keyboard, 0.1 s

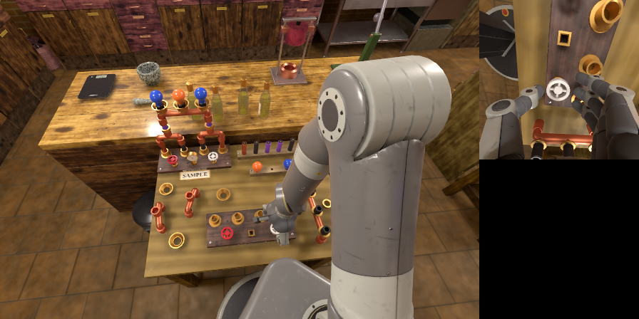R 142 834 264, 0 100 2, -18 -2 98, 56, tips 0 -41 176, 30 39 179, 0 39 178, -30 38 178. Base. Head 32 55. Camera 922, 0 82 57, 100 0 0

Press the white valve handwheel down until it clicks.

> a1 r4 w9
